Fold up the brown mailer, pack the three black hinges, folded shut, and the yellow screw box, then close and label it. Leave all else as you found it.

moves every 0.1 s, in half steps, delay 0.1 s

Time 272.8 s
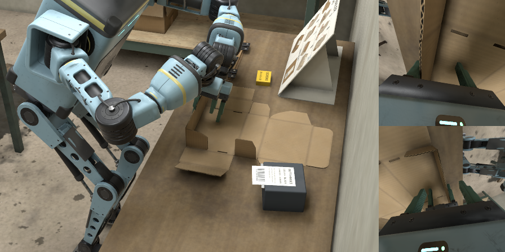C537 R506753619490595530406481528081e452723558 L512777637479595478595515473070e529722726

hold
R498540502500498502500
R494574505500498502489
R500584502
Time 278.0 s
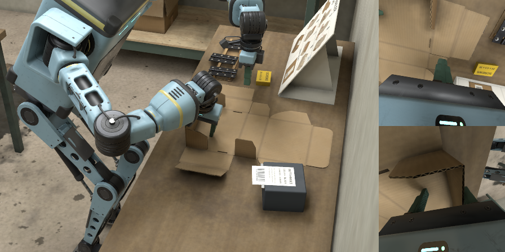C537 R507777619494595529405485527069e448733559 L552758661500600499528501596000e531705736

L569556527514500497500e498514482
L540580514
L517592504
L504580500500500498500
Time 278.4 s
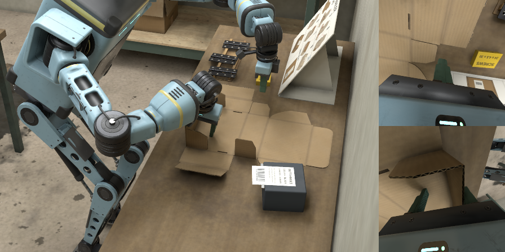C537 R507777619494595529405485527069e449734559 L561771665501600505528495596000e531709733

L502552498
L500524496
L500512498
hold
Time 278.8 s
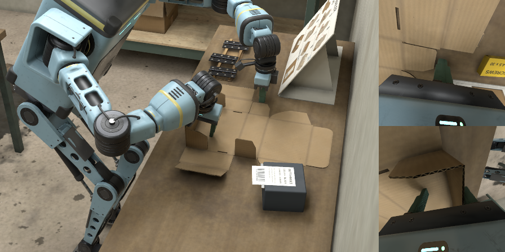C537 R507777619494595529405485527070e449734559 L561779665502600504528495596000e531715733

hold
L499510488
L498506478500498502500
L498494476492498503500
L498478482482500506500
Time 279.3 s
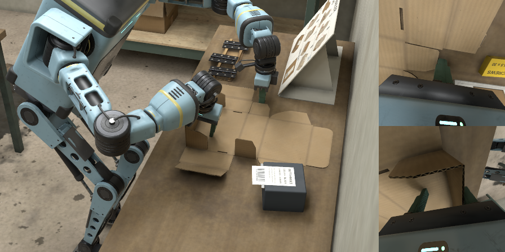C537 R507777619494595529405485527069e448734559 L561779663501600504527495596000e531715731

L498460480471500509500
L493452473467500509500e506488538
L490452461477500506500
L487456451488500503500
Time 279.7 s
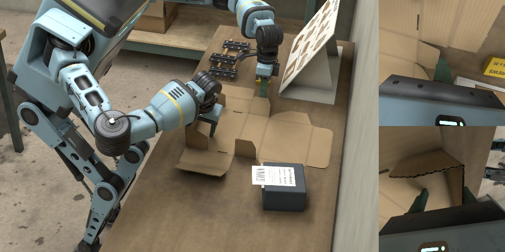C537 R507777619494596529405485528069e448734559 L560771661496599486526514595000e532714738

L484466437494500503500
L481480428494502503500
L480500424492502503500
L483512427488500503500
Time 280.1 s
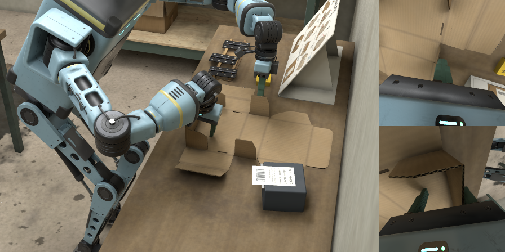C537 R507777619494595529405485528069e449734559 L556764648495598482527519594000e531711731

L485528433488498503500
L486544441488500503500e490524461
L489558453490500503500
L493560467490500503500
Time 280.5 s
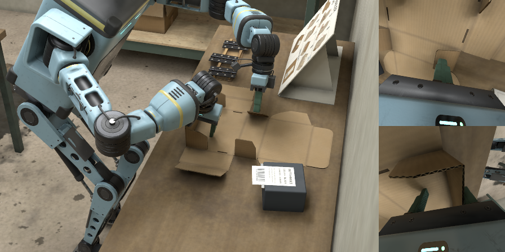C537 R507777619494595529405485528069e449734559 L553771635492596474526527593000e528715721

L498540482
L504510496
L507474513504500498500
L513442533510500497500
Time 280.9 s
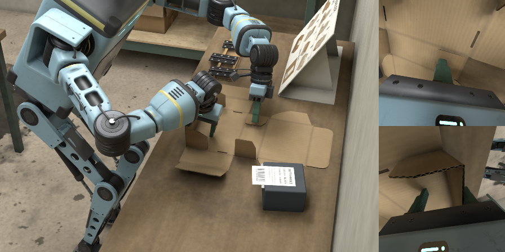C537 R507777619494595529405485528069e448734559 L552776632491595471526530592000e527720719

L519430552512500497500
L518440557512504497540e512454535
L514450539510530495540
L508458515507558491540
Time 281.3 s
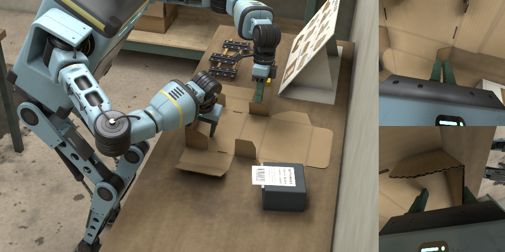C537 R507777619494595529405485528069e448734559 L555760643494598480535521591022e530710726

L504474502507576489540
L504490500507582489540
L504498502507586489535e493490471
L506502501507586489500
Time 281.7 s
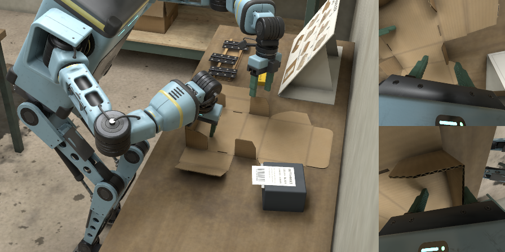C537 R507777619494595529405485528069e449734559 L555757644493599489582512556079e528707720

L506502501507586489500
L506502501507586489500
L506502501507586489500e494488482
L508502499507580489500
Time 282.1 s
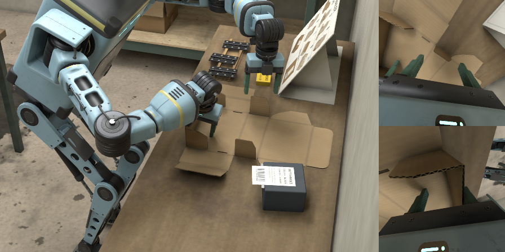C537 R507777619494595529405485528069e449734559 L556757645496600497600504503085e527707717

L506502499503550494500
L504504500502518498500
hold
hold
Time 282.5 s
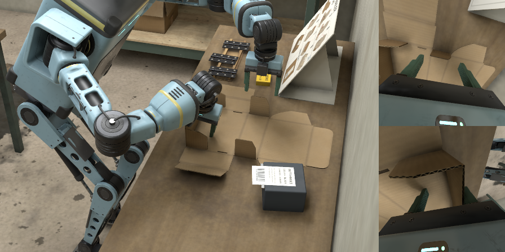C537 R507777619494595529405485528069e448734559 L557757645500600500596500473085e526705715

hold
hold
L504504496
L504506496
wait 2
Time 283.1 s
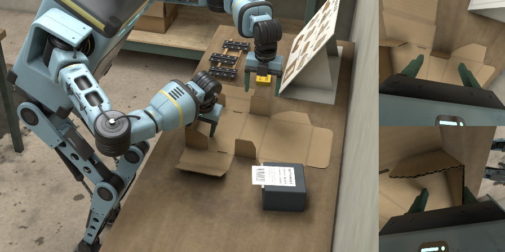C537 R507777619494595529405485528069e449734559 L557757645500600500596500473085e526706715

hold
L498544498500502500500
L488578499
L472552505500502500500
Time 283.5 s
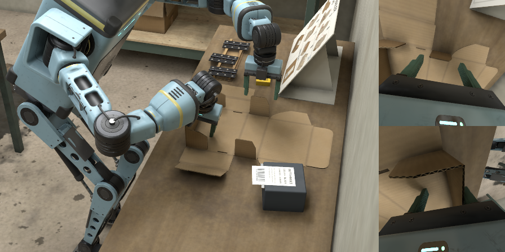C537 R507777619494595529405486528070e449734559 L556763645500600500596500472085e526707715

L461496510500502500496
L455470512e510476535
L449474513500500504481
L445486513
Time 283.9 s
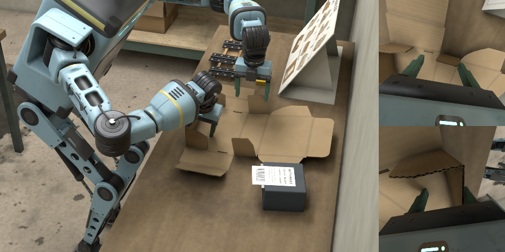C537 R507777619494595529405485528069e448734559 L549762647502600499596497472077e528708721

L437500516503500506490
L437514516
L443526516
L457534512
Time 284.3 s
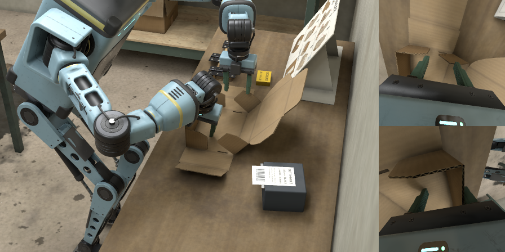C537 R507777619494595529405486528070e448734559 L535759651503600499596497472060e530707728

L473540509e502516504
L480546506e500516504
L486550505503500506490
L494546503
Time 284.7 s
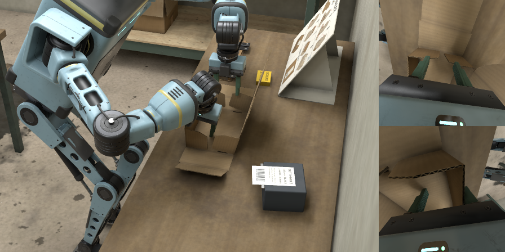C537 R507777619494596529405486528070e448734559 L530762652503600498596496472057e530707729

L492540503
hold
L494538503
hold
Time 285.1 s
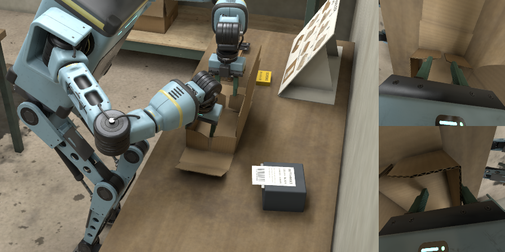C537 R507777619494595529405486528069e448733559 L529763652502600498596497472045e530707730

hold
R494486501
R494442501
R500408500
R501402492500506504460
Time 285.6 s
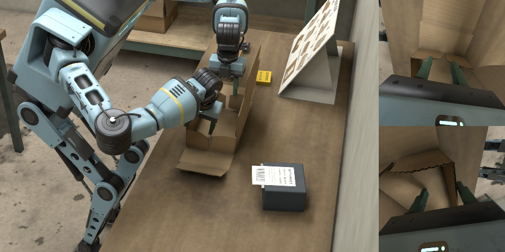C537 R507772619491595530405482527070e450731559 L529763652502600499596498472045e530708730

R508424461496528504460
R513452426492552505460
R515474406490566503460
R516484398488572503467
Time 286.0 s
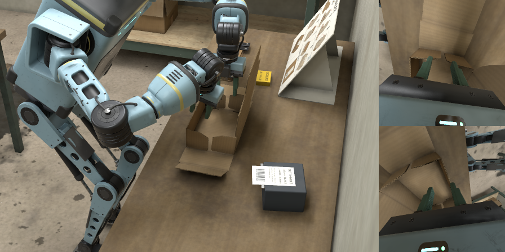C537 R508754609496596528417481552026e445722554 L529763652502600499596498472045e530707730

R512496396490574505500e453480472
R508506399496572504500e447486473
R500520401504566504500e441496476
R495532406510562501500
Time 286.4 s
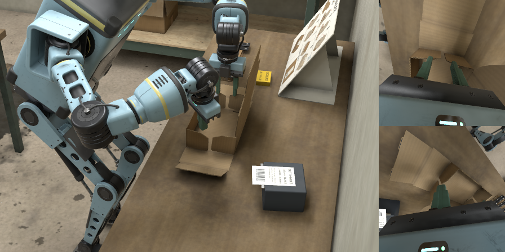C537 R509753589506597523451483586000e437720550 L529763652502600499596498472045e530708730

R491542410514560501500
R491544410516560500500
R491546412518558500500
R492552420520550498500
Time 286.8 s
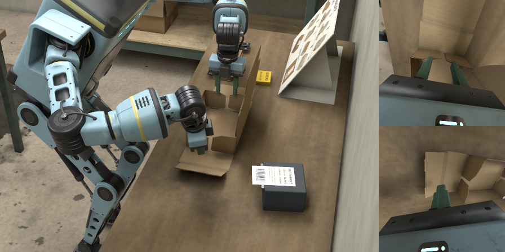C537 R507761569517595527494473596000e423722546 L529763652502600499596498472045e530708730

R494570444528530495500
R500580476535510492500
R510556519537498490500
R519518554535494490500
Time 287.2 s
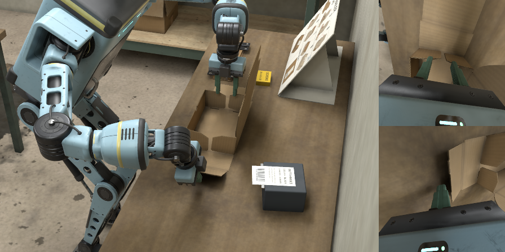C537 R506775557527587541516453587000e414726545 L529763652502600499596498472045e530708730

R521490568531494491500e510510503
R516474563525496493510e508504501
R515462555516496496509
R513458551508496499540
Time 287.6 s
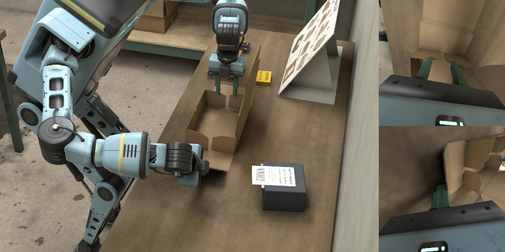C537 R509773569532573561509434574000e416729546 L529763652502600499596498472045e530708730

R517452549504498496540
R517456547501498494540 L494538505502500504500
R519468552503498492540
R524480558503498488518 L496538504
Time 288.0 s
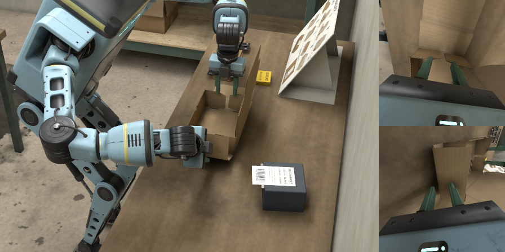C537 R512764579533570564506431572040e417728546 L529763652502600499596498472045e530708730

R524490562501498486500
R522496560499500488500e512504503
R522500560497500490500e512502503
R520500556495500490500
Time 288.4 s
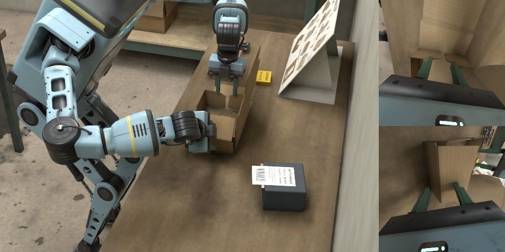C537 R517760592539566565499430571058e419730546 L529763652501600499596498472045e530708730

R512500535
R505500514
R504502502
hold
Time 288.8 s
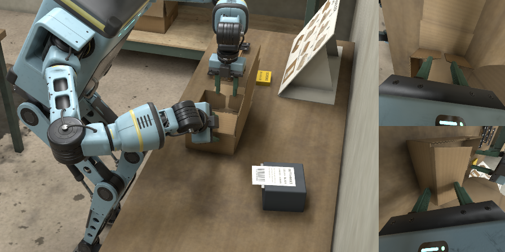C537 R519760600541565563496432573058e422730547 L529763652501600499596498472045e530708730

R504504500496502500496
R508508501476508498500
R513514505456516498490
R513518505445522497500
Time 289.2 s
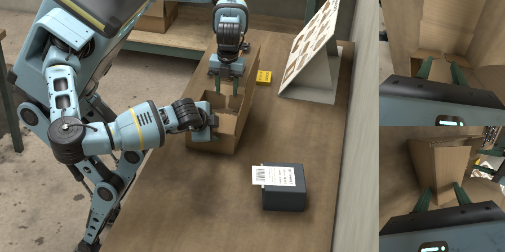C537 R520761600544573553499441581050e423728547 L529763652501600499596498472045e530708730

R511520505443524496492
R508526501445526495500
R506532501449526495489
R506538497459524492500
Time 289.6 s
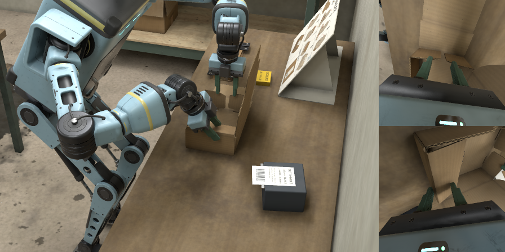C537 R521763600552584515513474596042e429726548 L529763652501600499596498472045e530708730

R504544500471518493490
R505542491482510498490
R507538489492504501482
R507536487
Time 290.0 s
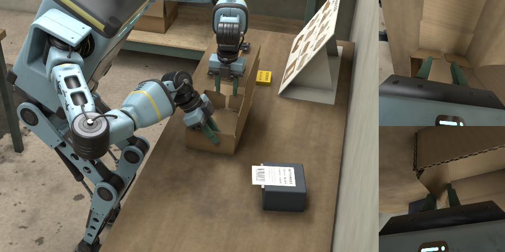C537 R521768598556581486527498596025e436729551 L529763652501600499596498472045e530708730

R507534493500502504500
R508540497e502508502
R508552501502500502500e500512504 L496532502
R506560501 L500502500
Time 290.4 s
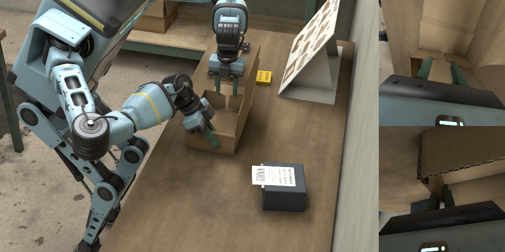C537 R521772596556581483528501596010e435730551 L529763652501600499596498472045e530708729

R504560504 L502472498
R502552504 L506468497
L506484497
hold
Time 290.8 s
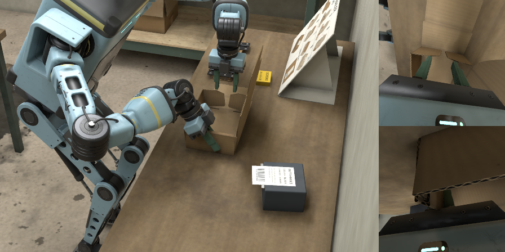C537 R521775596556581483528500596009e435731551 L529758652500600500596500472049e530706729

hold
hold
hold
L506502497
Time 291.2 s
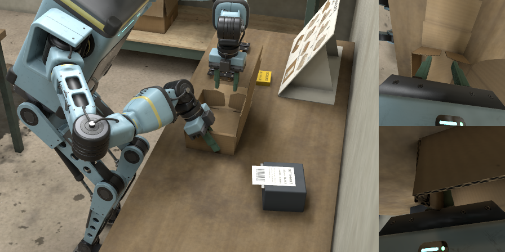C537 R521776596555582484528500596009e435731551 L529758652500600500596500472049e530706729

R504544502 L508502497
hold
hold
L504504498
